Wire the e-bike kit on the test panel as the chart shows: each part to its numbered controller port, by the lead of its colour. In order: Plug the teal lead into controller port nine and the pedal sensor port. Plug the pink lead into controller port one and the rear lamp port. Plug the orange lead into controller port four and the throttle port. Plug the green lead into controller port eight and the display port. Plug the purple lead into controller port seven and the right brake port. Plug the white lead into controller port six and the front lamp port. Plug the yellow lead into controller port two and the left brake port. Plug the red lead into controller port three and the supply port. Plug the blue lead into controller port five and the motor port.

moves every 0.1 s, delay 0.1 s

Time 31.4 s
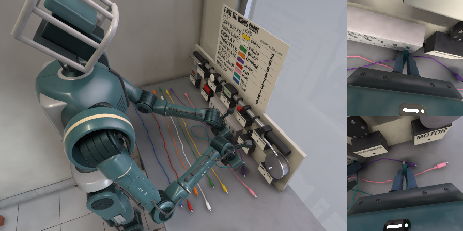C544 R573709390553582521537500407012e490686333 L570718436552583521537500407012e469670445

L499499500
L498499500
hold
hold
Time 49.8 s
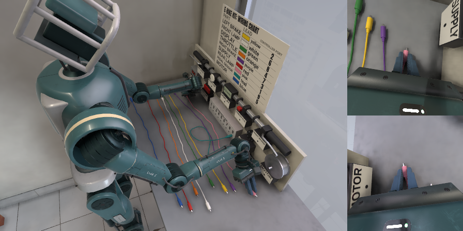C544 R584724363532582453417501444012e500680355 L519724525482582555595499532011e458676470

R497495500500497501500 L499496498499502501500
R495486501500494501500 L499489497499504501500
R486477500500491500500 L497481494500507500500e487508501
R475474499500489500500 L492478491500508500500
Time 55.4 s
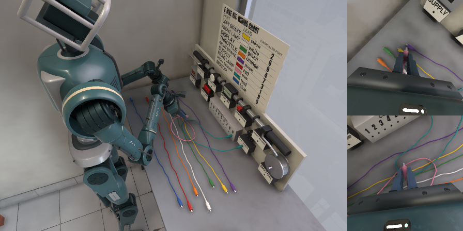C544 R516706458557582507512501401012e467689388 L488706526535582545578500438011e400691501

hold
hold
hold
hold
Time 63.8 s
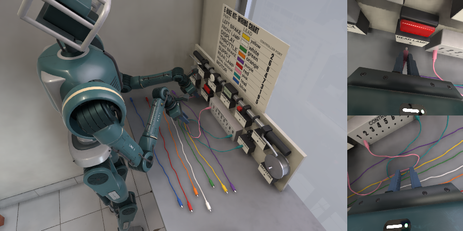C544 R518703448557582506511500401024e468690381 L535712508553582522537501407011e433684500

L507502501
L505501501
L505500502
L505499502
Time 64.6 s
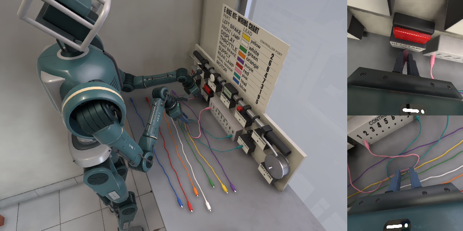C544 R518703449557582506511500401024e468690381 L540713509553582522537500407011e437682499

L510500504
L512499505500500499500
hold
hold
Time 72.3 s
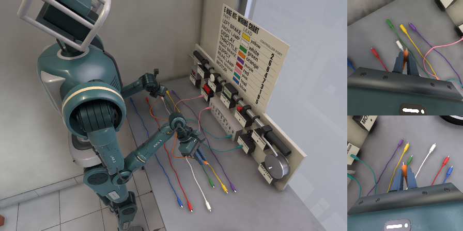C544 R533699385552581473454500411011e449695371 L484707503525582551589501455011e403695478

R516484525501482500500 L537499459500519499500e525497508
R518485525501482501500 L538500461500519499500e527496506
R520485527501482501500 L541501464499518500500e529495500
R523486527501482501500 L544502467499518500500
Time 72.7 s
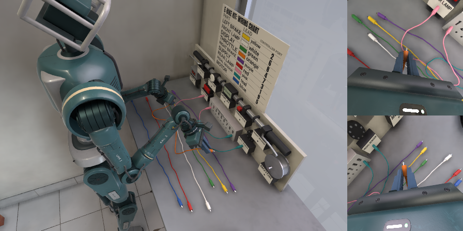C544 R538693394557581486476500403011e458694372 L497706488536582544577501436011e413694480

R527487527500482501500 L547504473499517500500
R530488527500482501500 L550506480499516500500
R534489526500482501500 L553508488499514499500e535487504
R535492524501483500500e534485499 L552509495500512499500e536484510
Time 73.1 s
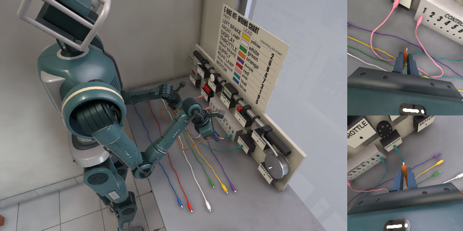C544 R550687407557582503505500400011e471690376 L519708474546583532556500417011e427690479

R534493522501483500500e532484496 L550509499500511499500e535483509
R531494520501484500500 L547509501499510500500
R525494516501487500500 L537507501499508500500
R518496512500491499500 L527505501499506499500
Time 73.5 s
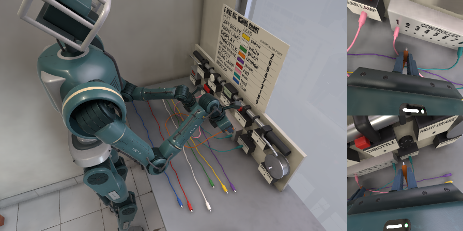C544 R563684416554583515526500404011e484683376 L538712473551582525543501410011e442683481

R509498506500495499500 L515503501
hold
hold
hold
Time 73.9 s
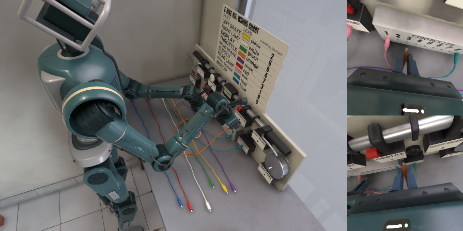C544 R569683420553582522537500407011e488680377 L548714473553582521537499407011e447680481

hold
hold
hold
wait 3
R498500506 L504502494
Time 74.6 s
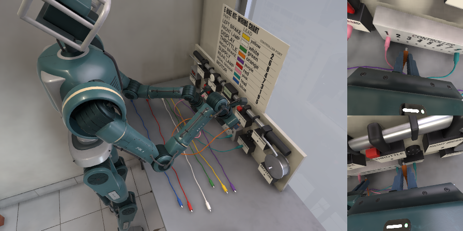C544 R569683420553582522537500407011e488680377 L547714473553582521537499407011e447680481

R496500512 L508504489501500500500
R495501516 L510505486
R495501516500501500500 L511506488
R499502513 L510506493
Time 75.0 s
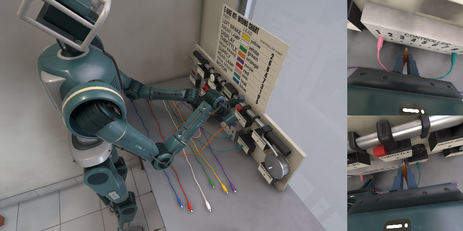C544 R568683425553582522537501407011e488680379 L551715469553582521537500407011e449678479

R504502508 L508507498
R506501505 L506505502
R505500503 L505501502
R504500502 L504500502
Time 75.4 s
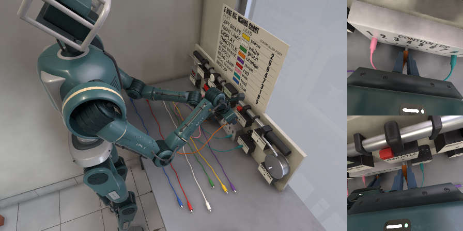C544 R569684428553582521536501407011e488680382 L554718468553582521537500407011e452675477

R504500502 L505500502
R505500502 L505500502
R506500502 L506499502
R506500502 L506499503
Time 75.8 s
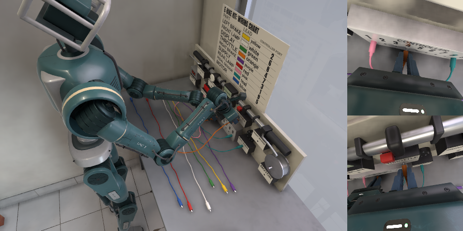C544 R571684429553582521536501407011e490679383 L556718469553582521537500407011e454674477

R508500503500500499500 L508499504
R509500504 L510499505
R511500504 L511499505
L510499505
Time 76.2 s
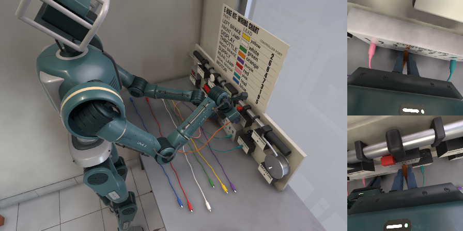C544 R572684429552583521536500407011e491677383 L557718469552583521537500407011e456672476

L507499504501500498500
hold
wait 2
R505499502 L505499503
R503499501 L503499502
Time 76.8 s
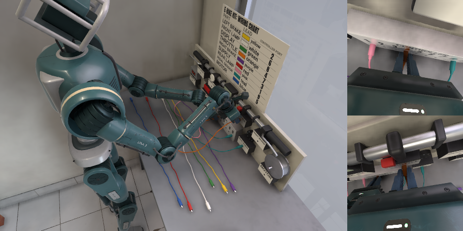C544 R573684430552583521536500407011e491677384 L558718469552583521537500407011e457671476

R500499500 L500499501
R498499499 L498499500
R498499499500500499500
L498499500
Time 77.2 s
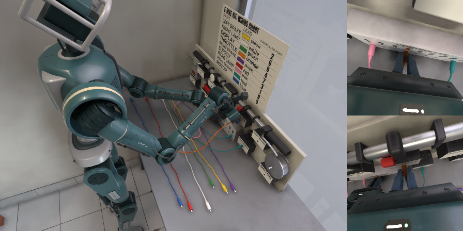C544 R573684430553582521536500407011e491678383 L558718469553582521537500407011e456673476

hold
hold
R499499500500500500514 L498499500500500500514
R499499500500500500508 L499499501500500500508
R500499500
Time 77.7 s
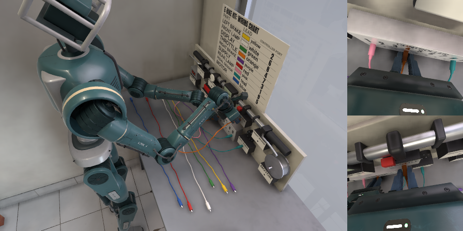C544 R573684430553582521536500407017e490678383 L557718469553582521537500407020e455673476

R500499500 L501499500
R496494498 L496494498
R490488495 L490487497500499500500
R483486489500503500500 L480483501500497500500
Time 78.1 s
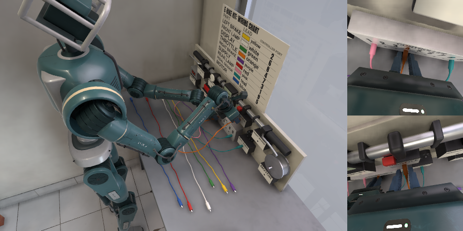C544 R572682429553582521536500407019e491678383 L556716469553582521537500407019e455673477

R479489483500507500504 L473482507500494500504
R478500477500512500500 L468487520500488500500
R479511474500516500500 L466493532500484500500
R480518471500518501500 L465497539501482500500e478514514
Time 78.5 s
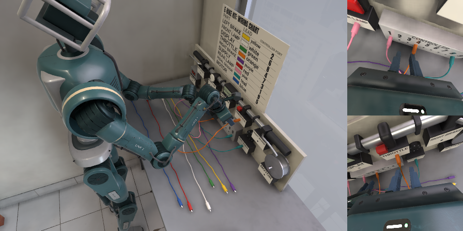C544 R563680421556582514525500403023e487681381 L545709474551582527548500412023e447679479

R480519471500519501500 L465497540501481500500e479512514
R480518471499519500500 L464497540500481501500
R480518472499518500500 L464497539500481501503
R480518472500518500503 L465498538500481500500
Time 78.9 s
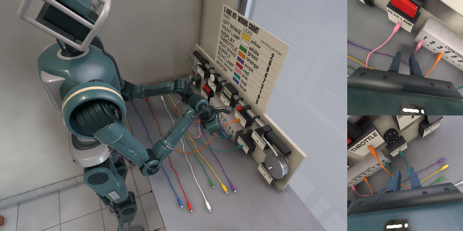C544 R554687409557582499498500400023e476687377 L530708491541582539569500428023e438685484

R481518472500518500500 L466500536500481500497
R482518473499518500500 L467501534501481500500
R484517475499518500497 L469502531501481500500
R486517477500519500500 L471503529500481500500
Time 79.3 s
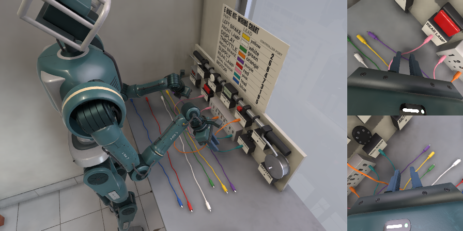C544 R546695397555582484472500404026e466692373 L515708505530582549586500449023e430689486

R488517479500519500500 L472504527500481500500
R490517480500518501500 L473505525500481501500e491503504
R491516481499518501500 L473506524500481501500
R494516484499518500500 L475506523501482500500
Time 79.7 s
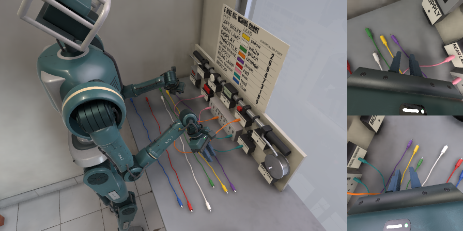C544 R542701388549582470448500415023e459693374 L504710516515582555597500474023e425690487

R495516486500518500500 L475507521501482500500
R497515488500518500500 L476507520500482500500
R499515489500518500500 L476508519500482500500
R501514490499518500500 L476508518500482500500
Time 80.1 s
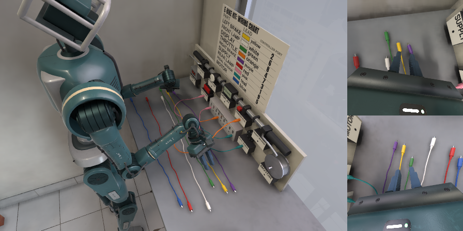C544 R540708383539582458427500432023e456694377 L493712525500582557600500500023e423691488

R501514491499518500500 L476508518500482500500
R501514492500517500500 L478508518500482500500
R501513492500515500500 L480507516500484500500
R501510493500513500500e508498501 L483505513500487500500e501500494
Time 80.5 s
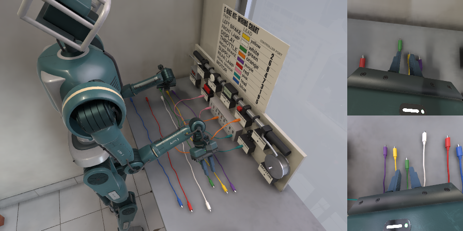C544 R540714378527582450412500452023e458693382 L483716533485582555597500526023e421692487

R500507496500510500500e509499497 L487504509500490501500e502500492
R500504497 L494503504e502500494
hold
R500500500 L500500500
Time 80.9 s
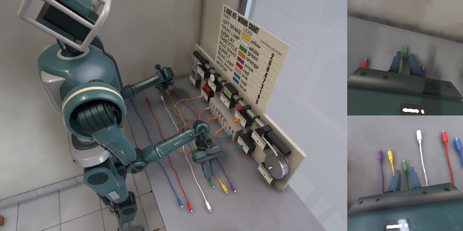C544 R540717377521582447407500463023e461692382 L479717536478582553593500537023e422692485

hold
R501501499 L500500501
R503504494500501500500 L498504505500499499500
R504507490500502500500 L497509509
R504511490 L497513508500499500500
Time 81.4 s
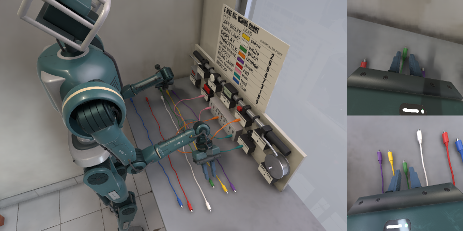C544 R541718375521582447407500464023e461692381 L478719537479582553593500538023e421692485

R503514494 L498514505
R501513497 L499512503
R500510499 L500509501
R499506500 L500504500
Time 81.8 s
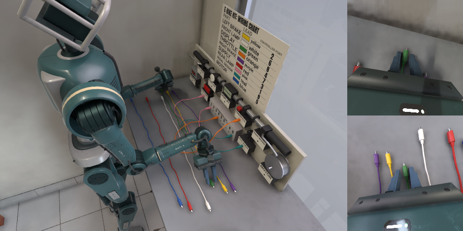C544 R542723373520582446407500464023e461692380 L478723539478582553592500538023e420692486

hold
L500502500500500500500
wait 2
R499502500500501501500 L500502500499501500500
R499501500500501502477 L500501500499502501477
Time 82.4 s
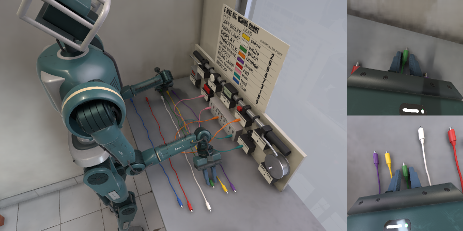C544 R542724373521582446407501464023e461692380 L478724539478582553592499538023e420692485

hold
hold
L498501499500500500500
R499500500500499500500 L499500499
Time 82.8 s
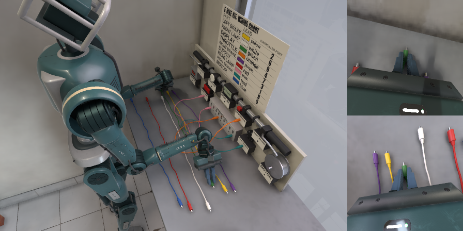C544 R542724373520582446406499465011e461692380 L478724539479582553593500537011e420692486

R498493501500497500500 L500494498500503500500
R496484502500493500500 L499486497500506500500
R493476503501489500500 L497478494500511500500
R489474504501486500500 L496476491500514500500
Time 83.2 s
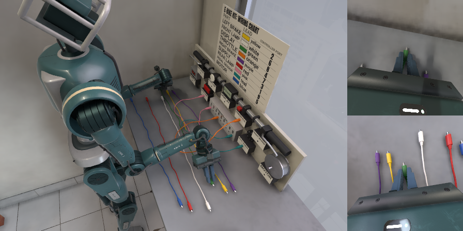C544 R541719373523582448409500459011e460693379 L477720538482582555595500531011e419692486

R484477505500483500500 L493478488500516500500
R480483505500481500500e479505480 L489482485501518501500e473504504
R479488506500481500500e477504478 L487486482501519501500e468503503
R480491509500481500500 L488488480501518500500e468502501
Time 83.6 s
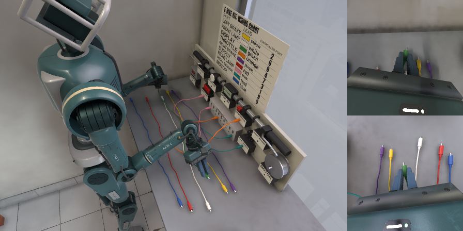C544 R534710376536582456423500437011e453694373 L474712532496581558600500506011e410694486

R482494515500481500500 L493489478500518500500
R485495521500481500500 L498489478500518500500
R488495527501481500500 L505488477500519500500
R490496532501480500500 L511486477500519500500
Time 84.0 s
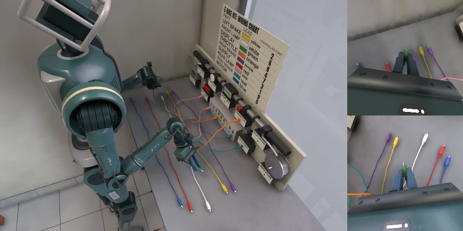C544 R527708382546582466440500420011e444695367 L471707524510581558599500483011e399694487

R492497536500480500500 L516486477500519500500
R494497538500481500500 L520486477501518500500
R495496541500481500500e507500502 L523485476501518500500
R495497544501480500500 L526484475500519499500
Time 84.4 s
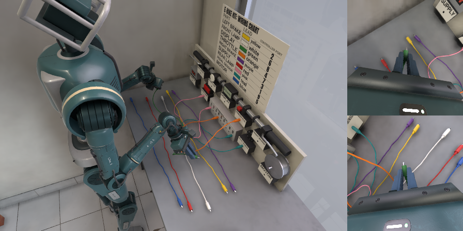C544 R523706398554582482468500405011e442695366 L479700513527580553589501454011e399694488

R498498544500480500500 L527484475500519499500e519498507
R501499544500480500500 L528484474500519500500
R506501545499480500500 L531483474500519500500
R513502545499481500500 L534483474500518500500
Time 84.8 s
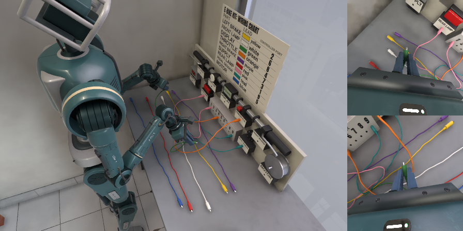C544 R523706417557582497497499400011e447695369 L490693503541580544573500432011e407694490

R523504545498482500500 L539482475500518500500
R532507543496483500500 L543482477499518500500
R541509536495486499500 L547482483499513500500
R547510529495489498500 L550484489499508501500
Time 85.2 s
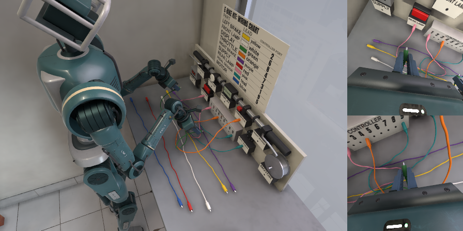C544 R531707433556582507519495402011e459693377 L505687494550580533555500417011e422691490

R548511524496491498500e538485515 L550486494499508502500
R546511521496492498500 L547488498499510502500
R538509516496494499500 L538491501499510501500
R528506512497496499500 L528494501499508500500
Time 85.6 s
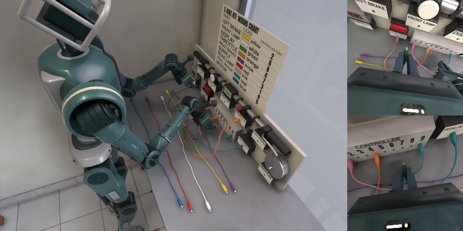C544 R553713445557582509534487407011e474687384 L527681491552582525542501409011e440683489

R515502506 L515497501
R505501501500499499500 L505499501
hold
R500500499
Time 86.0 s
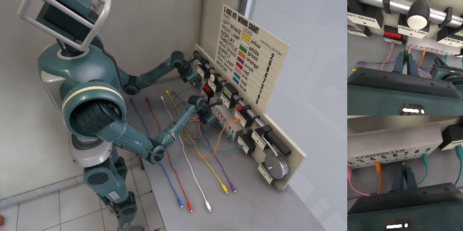C544 R558714448557581510537485408011e479684388 L533679491553582521537500407011e445680490

hold
hold
R503501495
R505503490
R507504486
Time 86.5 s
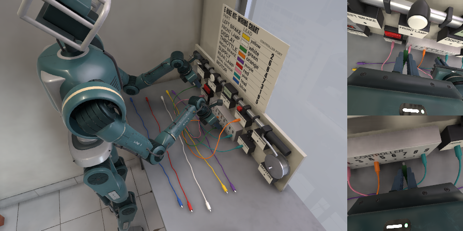C544 R559714447558581510537485408011e479684387 L533679491553582521537500407011e445680490

R507504485500501500500
R508505486
R508506489
R508507494
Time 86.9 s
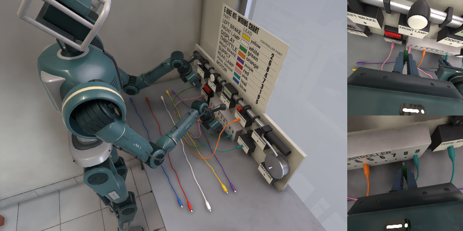C544 R562715441558581509536485408011e480685384 L533679491553582521537500407011e445680490

R507506499
R506504502
R505501502
R504500502
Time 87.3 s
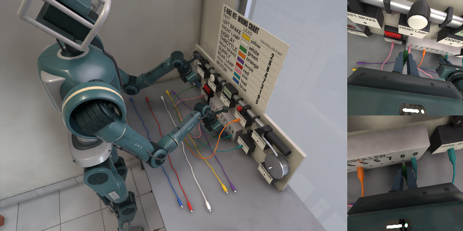C544 R565718440558581509536485408011e481684383 L533679491553582521537500407011e445680490

R504500502
R505500502
R505500502
R506500503
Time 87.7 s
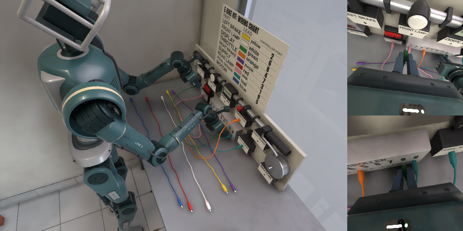C544 R567718441558581509536485408011e482683384 L533679491553582521537500407011e445680490

R508500503
R510500504
R511499504
R509499504
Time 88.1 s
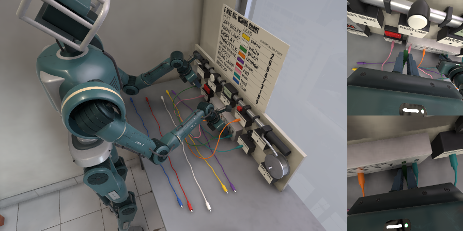C544 R568718442557582508536485408011e484682386 L533679491553582521537500407011e445680490

hold
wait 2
R506500502
R503500501
R501500500
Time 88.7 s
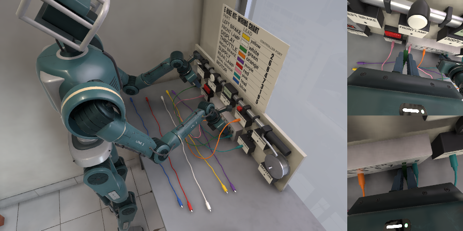C544 R568718442556582508536485408011e484681386 L533679491553582521537500407011e445680490

R499500500
hold
R499500500
hold
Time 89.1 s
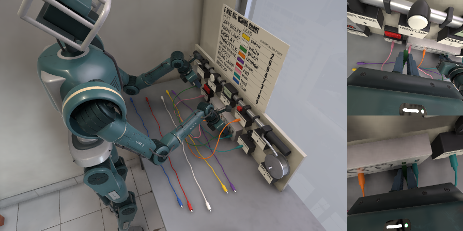C544 R568718442558581509536485408011e483682386 L533679491553582521537500407011e445680490

hold
R499500500500500500514
R500500500500500500508
hold
R501498500 L501500499
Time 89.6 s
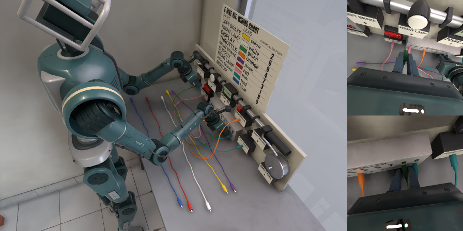C544 R568718442558581509536485408019e483682385 L533679491553582521537500407011e445680490

R496493500 L503500496
R489487498 L506501491
R478483493501501500500 L509501487
R471481487502502501505 L511501484
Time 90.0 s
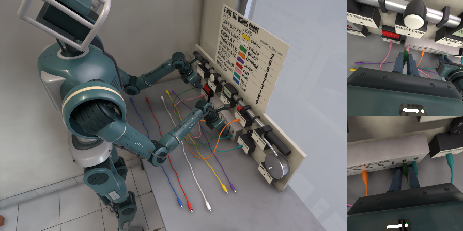C544 R565714441558581509536485408019e482683385 L535680489553582521537500407011e446679489

R463484480503503502500 L512502481
R458488474505505502500 L514502479
R456491470506506502500e468516471 L515502478
R457492469506506502500 L516502477500501499500
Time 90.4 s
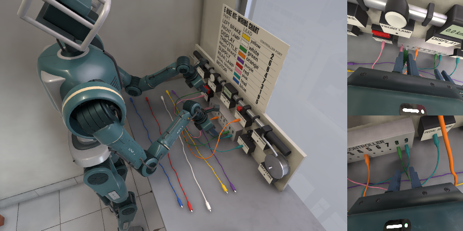C544 R549708432557581511531491405024e473689377 L540681481553582521537500407011e450677485

R460492466505507502500 L515502478
R464492463505508502500 L514501480
R474492458503509501503 L512501482
R484494456502509501500 L510502485e508492495
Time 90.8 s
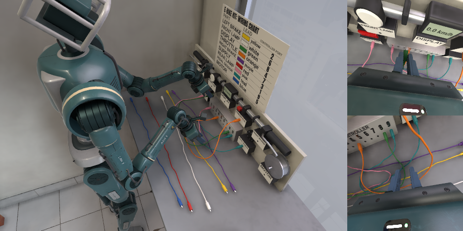C544 R534704420557582512523498403024e459693365 L546681473553582521537500407011e454674479

R493496461501508501496 L508501488e507493499
R497497471500506501500 L507501491e506494501
R499498484 L504501495500500500500
hold
